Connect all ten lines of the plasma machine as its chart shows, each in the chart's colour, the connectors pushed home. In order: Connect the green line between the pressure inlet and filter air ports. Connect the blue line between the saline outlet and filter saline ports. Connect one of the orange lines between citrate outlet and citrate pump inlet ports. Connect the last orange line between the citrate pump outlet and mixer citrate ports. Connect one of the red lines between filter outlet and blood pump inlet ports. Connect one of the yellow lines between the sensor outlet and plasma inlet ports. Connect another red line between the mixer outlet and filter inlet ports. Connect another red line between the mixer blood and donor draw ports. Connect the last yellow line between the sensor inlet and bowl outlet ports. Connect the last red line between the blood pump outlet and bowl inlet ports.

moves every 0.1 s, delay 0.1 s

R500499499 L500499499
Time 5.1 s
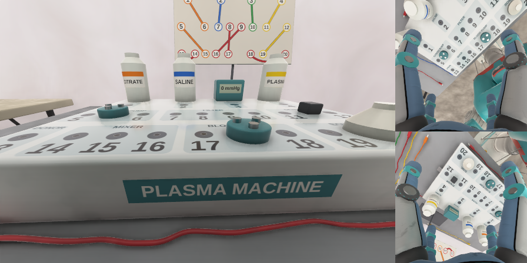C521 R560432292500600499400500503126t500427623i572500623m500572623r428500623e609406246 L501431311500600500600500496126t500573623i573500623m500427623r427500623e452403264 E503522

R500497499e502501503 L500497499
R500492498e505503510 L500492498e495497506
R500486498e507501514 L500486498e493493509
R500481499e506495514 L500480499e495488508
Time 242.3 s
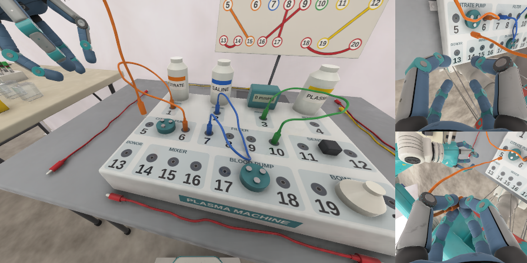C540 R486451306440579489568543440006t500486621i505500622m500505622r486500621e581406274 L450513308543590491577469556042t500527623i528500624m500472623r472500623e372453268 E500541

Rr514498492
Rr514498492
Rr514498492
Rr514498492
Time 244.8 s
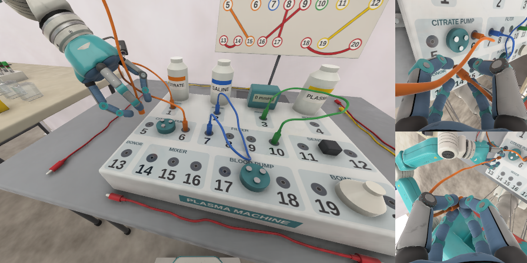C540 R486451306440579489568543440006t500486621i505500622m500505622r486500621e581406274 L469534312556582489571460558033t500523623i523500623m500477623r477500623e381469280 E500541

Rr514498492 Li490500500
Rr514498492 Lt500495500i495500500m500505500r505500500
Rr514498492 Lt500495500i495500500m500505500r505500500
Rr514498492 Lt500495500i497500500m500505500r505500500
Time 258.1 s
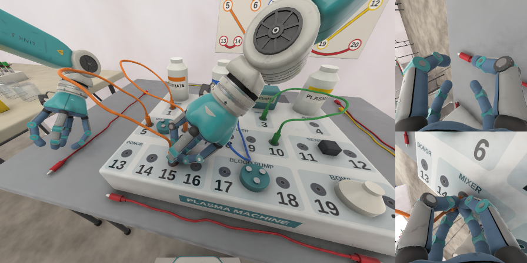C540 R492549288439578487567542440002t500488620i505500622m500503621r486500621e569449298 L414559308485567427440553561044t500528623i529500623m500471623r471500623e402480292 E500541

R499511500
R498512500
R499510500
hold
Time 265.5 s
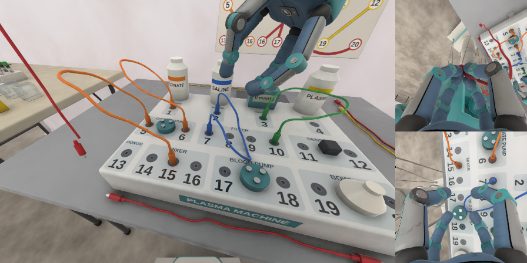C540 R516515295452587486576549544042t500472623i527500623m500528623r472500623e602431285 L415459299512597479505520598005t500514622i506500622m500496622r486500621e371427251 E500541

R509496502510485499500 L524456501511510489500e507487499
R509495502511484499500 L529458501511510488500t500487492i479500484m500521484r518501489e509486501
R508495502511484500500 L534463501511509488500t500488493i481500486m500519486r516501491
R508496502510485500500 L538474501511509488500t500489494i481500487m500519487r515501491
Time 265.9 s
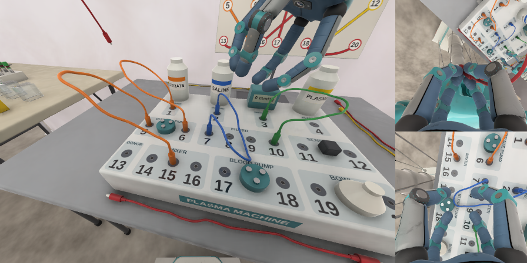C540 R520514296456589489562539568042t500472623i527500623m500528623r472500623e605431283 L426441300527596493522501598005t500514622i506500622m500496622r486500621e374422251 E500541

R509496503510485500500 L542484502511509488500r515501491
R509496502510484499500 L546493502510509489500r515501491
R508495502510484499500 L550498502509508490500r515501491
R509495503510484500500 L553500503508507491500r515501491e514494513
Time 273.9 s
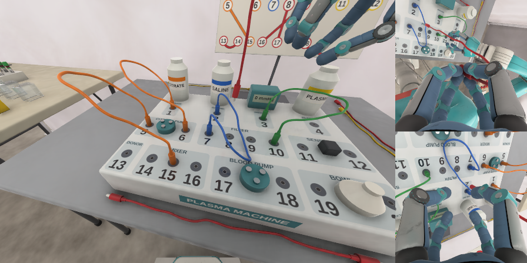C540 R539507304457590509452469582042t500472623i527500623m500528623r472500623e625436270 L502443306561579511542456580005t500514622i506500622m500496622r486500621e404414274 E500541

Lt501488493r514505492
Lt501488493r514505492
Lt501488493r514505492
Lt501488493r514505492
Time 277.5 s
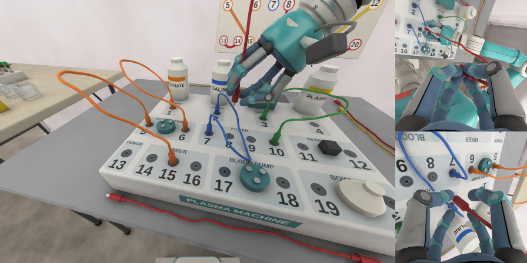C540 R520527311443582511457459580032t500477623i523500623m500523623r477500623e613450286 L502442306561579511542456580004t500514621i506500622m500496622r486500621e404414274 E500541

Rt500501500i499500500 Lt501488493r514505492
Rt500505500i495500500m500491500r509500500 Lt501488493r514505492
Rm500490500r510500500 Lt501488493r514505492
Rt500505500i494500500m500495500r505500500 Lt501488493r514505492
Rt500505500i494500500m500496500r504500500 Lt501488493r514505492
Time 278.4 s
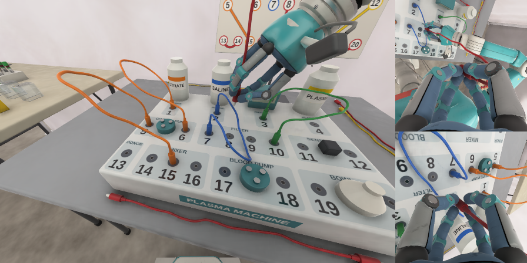C540 R520527310443582511457459580011t500487622i513500622m500512622r488500622e613450286 L502442306561579511542456580004t500514621i506500622m500496622r486500621e404414274 E500541

Rt500504498i493500497m500494497r506500497 Lt501488493r514505492
Rt500513493i481500489m500481489r519500489 Lt501488493r514505492
Rt500516490i476500484m500476484r524500484 Lt501488493r514505492
Rt500513492i480500487m500481487r520500487 Lt501488493r514505492
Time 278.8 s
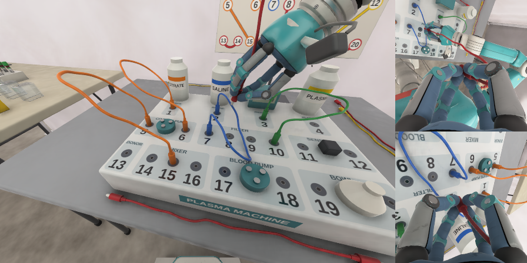C540 R520527311443582511457459580009t500488622i511500622m500511622r489500622e613450286 L502442306561579511542456580004t500514621i506500622m500496622r486500621e404414274 E500541

Rt500511493i483500489m500483489r517500489 Lt501488493r514505492
Rt500510495i484500491m500485491r516500491 Lt501488493r514505492
Rt500520486i471500477m500472477r529500476 Lt501488493r514505492
Rt500530473i460500456m500461457r540500456 Lt501488493r514505492
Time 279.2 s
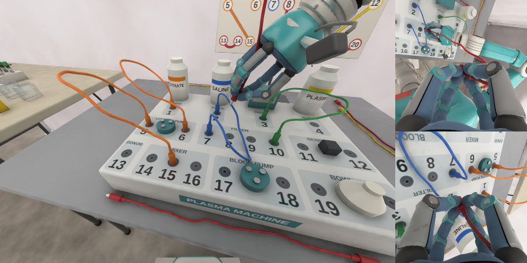C540 R520527311443582511457459580008t500489621i511500622m500510621r490500622e613450286 L502442306561579511542456580004t500514621i506500622m500496622r486500621e404414274 E500541

Rt500532469i459500450m500459451r541500450 Lt501488493r514505492
Ri459500451 Lt501488493r514505492
Rt500531471 Lt501488493r514505492
Lt501488493r514505492
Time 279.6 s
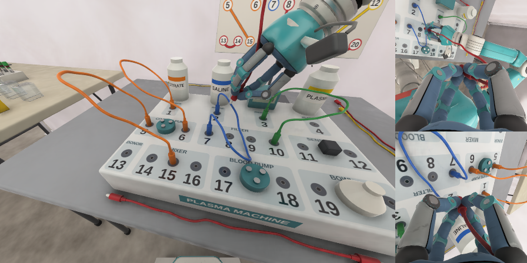C540 R520527311443582511457459580005t500490620i510500621m500509621r491500621e613450286 L502442306561579511542456580004t500514621i506500622m500496622r486500621e404414274 E500541

Lt501488493r514505492
R499500499499500498500 L497504497t501488493r514505492
R499503498498500495500 L494513495t501488493r514505492
R498507497498500490500 L489523492t501488493r514505492
R498510496497500486500 L484532489t501488493r514505492
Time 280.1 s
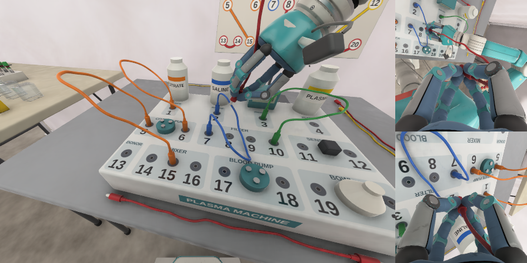C540 R520528310446584510455462581005t500490620i510500621m500509621r491500621e611449287 L501445305561579511542456580004t500514621i506500622m500496622r486500621e402415274 E500541

R497511495496501484500e471490513 L482538487t501488493r514505492
R497512495496501484500 L482539486t501488493r514505492
R498515496497500486500 L484533488t501488493r514505492
R499519497497500490500 L488525491t501488493r514505492
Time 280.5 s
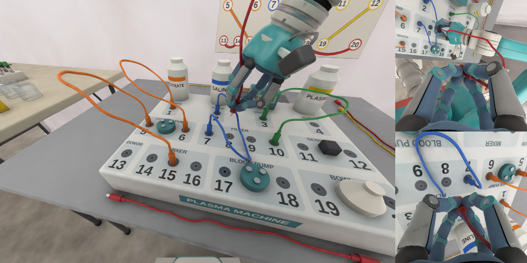C540 R520534308467594505449477583005t500490620i510500621m500509621r491500621e599446292 L494462300561579511542456579004t500514621i506500622m500496622r486500621e393420272 E500541

R499518498498500494500 L493515494t501488493r514505492
R500515498 Lt501488493r514505492
R500510499 Lt501488493r514505492
Lt501488493r514505492
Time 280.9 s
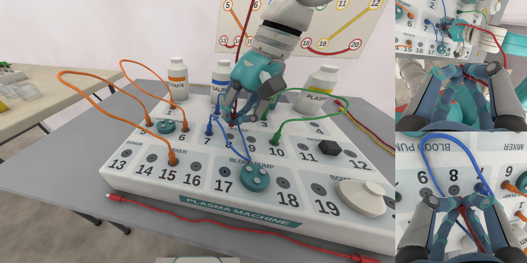C540 R520542308476597503447485583005t500490620i510500621m500509621r491500621e593450295 L490469298561579511542456579004t500514621i506500622m500496622r486500621e389423271 E500541

Lt501488493r514505492
Lt501488493r514505492
Lt501488493r514505492
R500501499501500499500 Lt501488493r514505492
R500504498501500496500 L500499499t501488493r514505492
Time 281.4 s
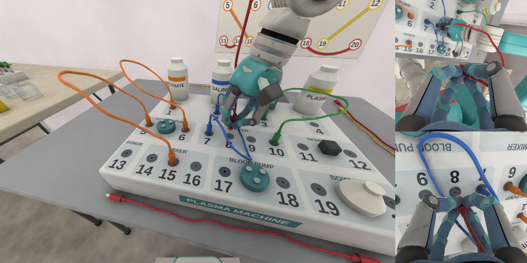C540 R520544308476597503447485583005t500490620i510500621m500509621r491500621e592451295 L490469298561579511542456580004t500514621i506500622m500496622r486500621e389423271 E500541

R500506498501500495500 Lt501488493r514505492
R500507499 Lt501488493r514505492
R500507499 Lt501488493r514505492
R500506499 Lt501488493r514505492
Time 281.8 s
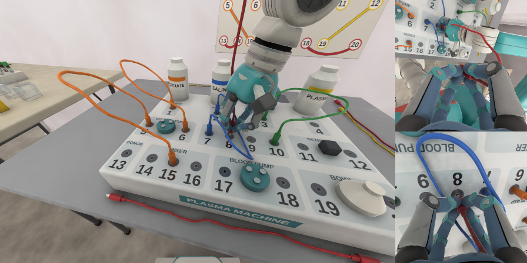C540 R520547307481598504446486583005t500490620i510500621m500509621r491500621e589452296 L490469298561579511542456579004t500514621i506500622m500496622r486500621e389423271 E500541

R500504499 Lt501488493r514505492
Lt501488493r514505492
Lt501488493r514505492
Lt501488493r514505492
Lt501488493r514505492
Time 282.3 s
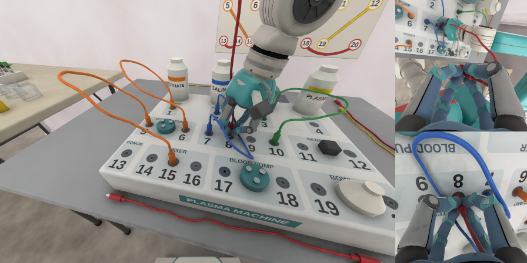C540 R520548307481598504446486583005t500490620i510500621m500509621r491500621e589453297 L490469298561579511542456579004t500514621i506500622m500496622r486500621e389423271 E500541

R500504499 Lt501488493r514505492
R500507499 Lt501488493r514505492
R500510499 Lt501488493r514505492
R499512499 Lt501488493r514505492
R499510499 Lt501488493r514505492
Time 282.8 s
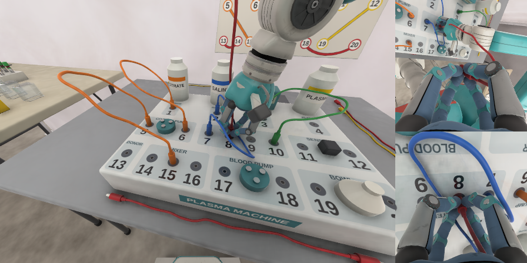C540 R520550307481598504446486583005t500490620i510500621m500509620r491500621e588454297 L490469298561579511542456579004t500514621i506500622m500496622r486500621e389423271 E500541

Lt501488493r514505492
R499507500 Lt501488493r514505492
R499503500e495500501 Lt501488493r514505492
R499501500e495500501 Lt501488493r514505492
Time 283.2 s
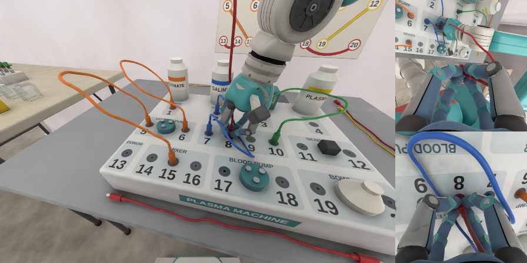C540 R520550308481598504446486583005t500490620i510500620m500509620r491500621e588454297 L490469298561579511542456579004t500514621i506500622m500496622r486500621e389423271 E500541

Lt501488493r514505492
Lt501488493r514505492
L500499499t501488493r514505492
Rt500531470 Lt501488493r514505492
Rt500528475i462500459m500463459r538500459 Lt501488493r514505492
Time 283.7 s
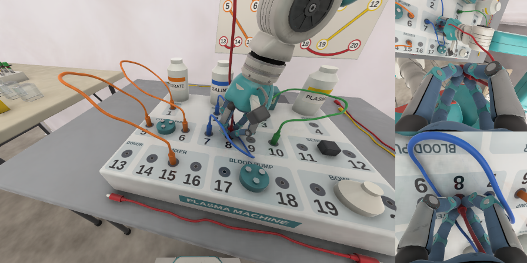C540 R520550307481598504446486583006t500490620i510500621m500509620r491500621e588454297 L491470298561579511542456579004t500514621i506500622m500496622r486500621e389423271 E500541

Rt500513490i478500483m500479483r522500483 Lt501488493r514505492
Rt500494501i503500500m500504500r497500500 Lt501488493r514505492
Rt500489503i512500503m500512503r488500503 Lt501488493r514505492
Rt500488503i513500503m500514503r486500503 Lt501488493r514505492
Ri512500503m500512503r487500503 Lt501488493r514505492
Rt500497501i505500501m500505501r492500501 Lt501488493r514505492
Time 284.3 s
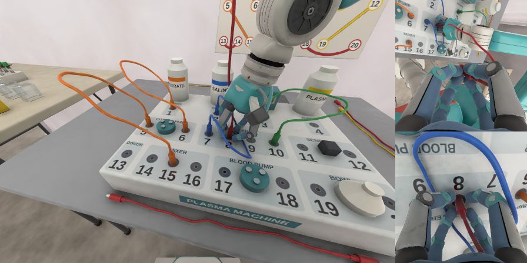C540 R519551307481598504446486583027t500479623i520500623m500520623r480500623e588454297 L491470298561579511542456580004t500514621i506500622m500496622r486500621e389423271 E500541

R500498499i501500500m500501500 Lt501488493r514505492
R501496499t500501500i499500500m500499500 Lt501488493r514505492
R503491498r499500500 Lt501488493r514505492
R508482497i499500500r501500500 Lt501488493r514505492
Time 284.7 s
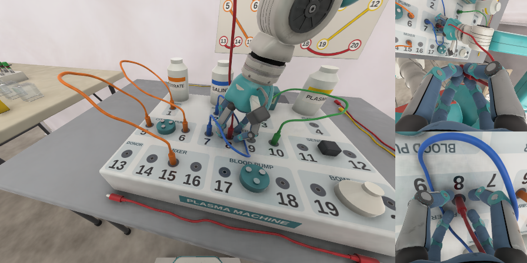C540 R520550307481598504446486583031t500478623i522500623m500522623r475500623e588454297 L491470298561579511542456580004t500514621i506500622m500496622r486500621e389423271 E500541

R514472495r503500500 Lt501488493r514505492
R521464495 L501500498t501488493r514505492
R525459494t500499500i501500500m500501500r501500500 L501502498t501488493r514505492
R525457494498502498500t500493500i507500500m500507500r494500500 L505510496t501488493r514505492
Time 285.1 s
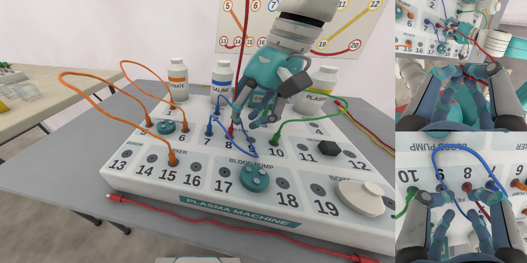C540 R527537306481598504446486583030t500478623i522500623m500522623r477500623e596446293 L491470298561579511542456579004t500514621i506500622m500496622r486500621e389423271 E500541

R523460495496504496500 L510520492499500500500t501488493r514505492e509499506
R521466498494507494500e512478485 L514530489t501488493r514505492e515499510
R520473500493510492500 L517538488t501488493r514505492e520499514
R521481502491512490500 L519542487t501488493r514505492e526498516
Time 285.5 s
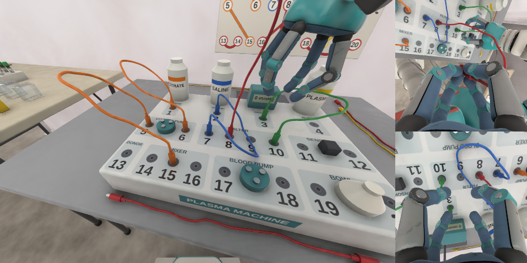C540 R537521305488599499452495588043t500472623i528500623m500528623r472500623e605435285 L496481294561579510542457580004t500514621i506500622m500496622r486500621e393423274 E500541

R524489503491512489500 L520543486t501488493r514505492
R527494504491512490500 L518543487499500499500t501488493r514505492
R529497505491512490500 L515544488t501488493r514505492
R530499505490512489500 L512546490499500500500t501488493r514505492
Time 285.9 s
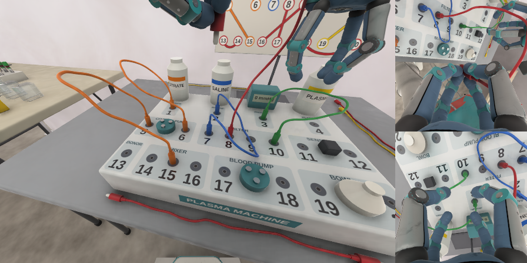C540 R548517306502599486470514594044t500471623i529500623m500529623r471500624e606432283 L504500289561578510542458580004t500514621i506500622m500496622r486500621e406423282 E500541

R530500505490512489500 L511546492t501488493r514505492
R530500505491512490500e499502502 L510545494500500499500t501488493r514505492e510555524
R530500505491512490500e498502502 L509546493500500499500t501488493r514505492e509555519
R530499505491512489500 L508543494t501488493r514505492e509553513
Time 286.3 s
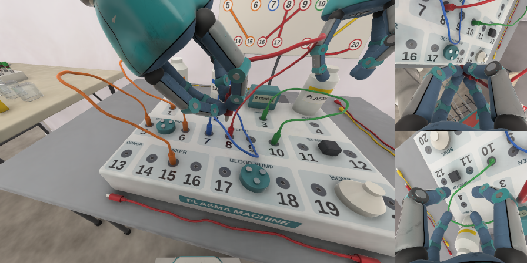C540 R562517308514595471491531595044t500471623i529500623m500529623r471500624e607434284 L509521286562578508542458581004t500514621i506500622m500496622r486500621e413442293 E500541

R531500505491512489500e497503503 L506538496t501488493r514505492e506546508
R531499505491512489500e499507504 L503532497500500500500t501488493r514505492e504537504
R530499504491512489500e499510505 L501527497t501488493r514505492e501529502
R530499504491512489500 L500519499t501488493r514505492e501522500
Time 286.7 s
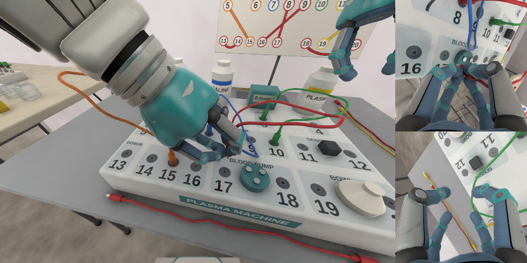C540 R576517311522586454514543589044t500471623i529500623m500529623r471500624e606436285 L511538284562578508542459581004t500514621i506500622m500496622r486500621e416462297 E500541

R530499505491512490500 L500512499t501488494r514505492e500513500
R531500505491512490500 L500506500t501489494r514505492e500507500
R531502504491512489500 Lt501488493r514505492e500502500
R529506504492511490500 Lt501488493r514505492
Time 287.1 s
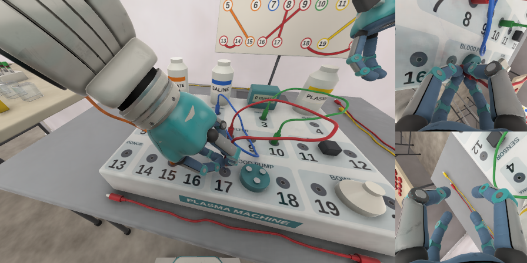C540 R589517313525575439537551577044t500471623i529500623m500529623r471500624e605441288 L511543284562578508542459581004t500514622i506500622m500496622r486500621e416468297 E500541

R527513504494508492500 Lt501488493r514505492
R522517503496505495500 Lt501488493r514505492
R515515502 L500499499t501488493r514505492
R509509500 Lt501488493r514505492
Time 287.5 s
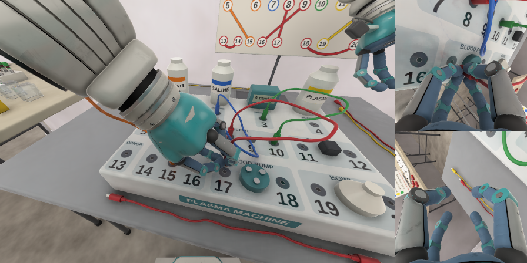C540 R600523315525567430551553568044t500471623i529500623m500529623r471500624e603450291 L511543284562578508542459581004t500514621i506500622m500496622r486500621e416469297 E500541

R503503499500500500500 Lt501488493r514505492
Lt501488493r514505492
Lt501488493r514505492
Lt501488493r514505492
Lt501488493r514505492
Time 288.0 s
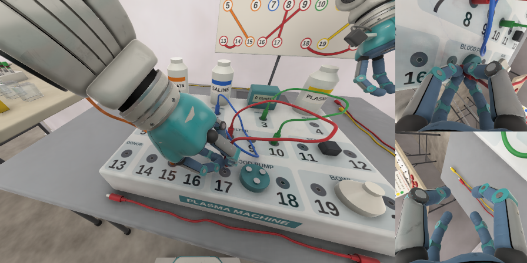C540 R601525315525567430551553568044t500471623i529500623m500529623r471500624e604452291 L511543284562578508542459581004t500514621i506500622m500496622r486500621e416469297 E500541

L500499499t501488493r514505492
L500503499501500502500t501488493r514505492
L499507498502500504500t501488493r514505492
L500508498t501489493r514505492
L500507499t501489493r514505492
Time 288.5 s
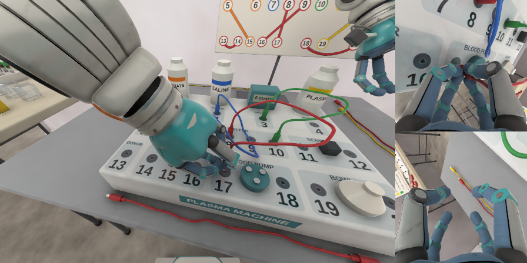C540 R601525315525567430551553568044t500471623i529500623m500529623r471500624e604452291 L511546284559580509543459580004t500514621i506500622m500496622r486500621e417469297 E500541

L500506499t501489494r514505492
L500505499t501489494r514505492
Lt500493497i485500491m500514491r512500494
Lt500491495i482500488m500516489r515500492
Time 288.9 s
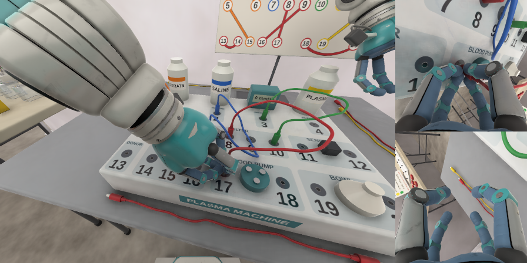C540 R601525315525567430551553568044t500471623i529500623m500529623r471500624e604452291 L511548284559580510543459580004t500513621i506500622m500497622r486500621e417472297 E500541

L500501499t500489494i479500486m500519486r517500490
Lt500487493i477500483m500521484r520500488e503498501
Lt500485492i475500481m500524482r522500486
Lt500484491i473500480m500524481r523500485
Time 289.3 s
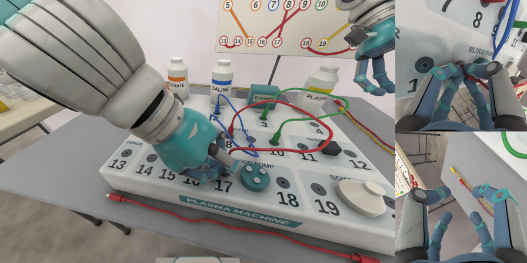C540 R601525315525567430551553568044t500471623i529500623m500529623r471500624e604452291 L511548284559580510543458580003t500513621i507500623m500497621r486500621e418472297 E500541

hold
Lt500480486i468500471m500529472r529500478
Lt500471475i459500450m500538451r540500459
Lt500469471i458500444m500539445r541500454
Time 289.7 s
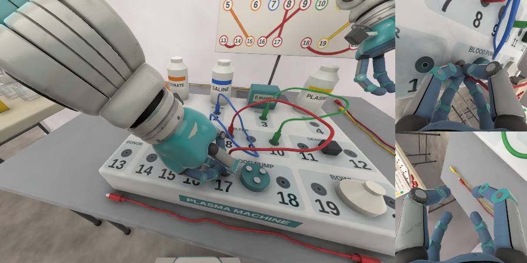C540 R601525315525567430551553568044t500471623i529500623m500529623r471500624e604452291 L511548284559580510543459580002t500512621i506500622m500498621r486500621e418472297 E500541

L500503500i459500444r541500453
L500505501m500539444
L500509501
L500512501
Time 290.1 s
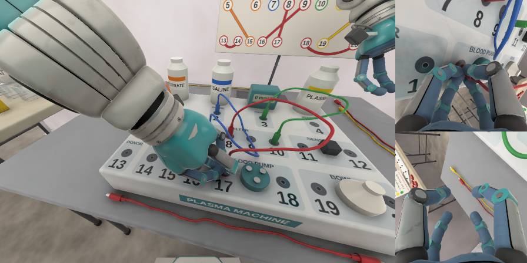C540 R601525315525567430551553568044t500471623i529500623m500529623r471500624e604452292 L511549284560580509543458580001t500512620i505500622m500498621r486500621e418472298 E500541

L500512501
L500511501
L500510501
L500508501
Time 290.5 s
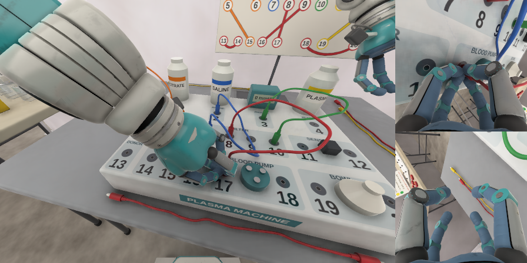C540 R601525315525567430551553568044t500471623i529500623m500529623r471500624e604452292 L511550284560579509543458580001t500512620i505500622m500498621r486500621e417474297 E500541

L500504501
L500502501
L500501501
hold
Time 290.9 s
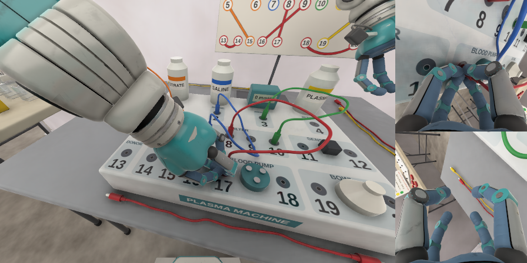C540 R601525315525567430551553568044t500471623i529500623m500529623r471500624e604452291 L511550284560580509543459580001t500512620i505500622m500498621r486500621e417474297 E500541

hold
L500500501
L500499501t500469473i459500446m500539446r541500454
Lt500476482i466500463m500532464r535500468
Lt500492496i489500490m500509491r516500491
Lt500505502i510500500m500486501r497500501
Lt500507503i512500501m500484502r495500502
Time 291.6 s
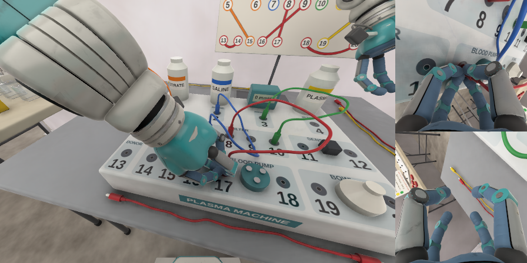C540 R601525315525567430551553568044t500471623i529500623m500529623r471500624e604452291 L511550284559580509543459580001t500512620i506500622m500498621r486500621e418473297 E500541

Lt500507503m500485504r495500502
L501499500500500501500t500506503i507500502r496500502
L502497500500500505500t500502501i507500502m500494502r497500501
L503495500499500509500t500499500i507500503m500494502e526475504
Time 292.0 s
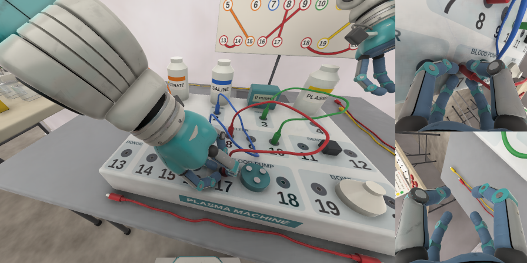C540 R601525315525567430551553568044t500471623i529500623m500529623r471500624e604452291 L511549285559580509543459580021t500520624i514500621m500485622r481500623e418473297 E500541

L504493500498500513500t500498499r501500499e536461504
Re500501500 L505491500498500516500i502500500m500498500e543457500
L505490500498500518500i499500500m500501500e544460496
L505489501498500517500i498500499r501500500e542465492
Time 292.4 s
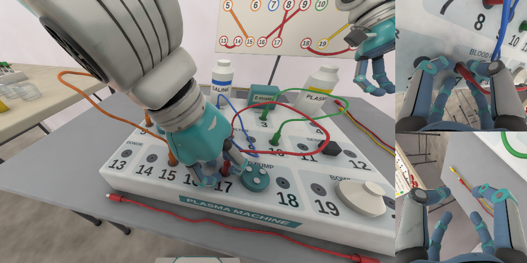C540 R601525315525567430551553568044t500471623i529500623m500529623r471500624e604452291 L512547285543590507550470581026t500519623i521500624m500480624r480500623e433458299 E500541

L504491500498500514500m500501500
L503493499498500511500
L502495499499500507500
hold
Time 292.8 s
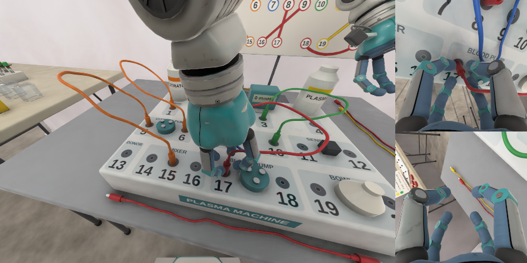C540 R601525315525567430551553568044t500471623i529500623m500529623r471500624e604452291 L514544285523597504555484582024t500519623i519500623m500481623r481500623e446447296 E500541

L500499499500500500500
Lt500496500i496500500m500505500r504500500
Lt500495500i495500500m500506500r505500500
Lt500495500r505500500
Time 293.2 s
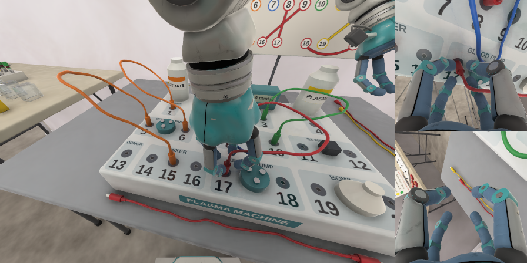C540 R601525315525567430551553568044t500471623i529500623m500529623r471500624e604452291 L514544285520598504555485582023t500518623i518500623m500482623r482500623e447447295 E500541

Lt500495500i495500500m500506500r505500500
Lt500495500i495500500m500506500r505500500
Lt500495500i495500500m500506500r505500500
Lt500495500i495500500m500507499r506500500
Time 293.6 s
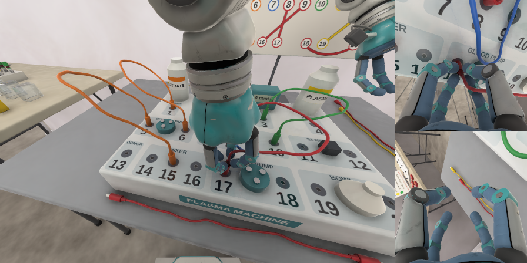C540 R601525315525567430551553568044t500471623i529500623m500529623r471500624e604452291 L514544285521598504555485582010t500511623i513500623m500489624r488500623e447447296 E500541

Lt500495500i495500500m500507499r501500499
Lt500499500i495500500m500502499r500500499
Lt500500499i494500499
Li492500501
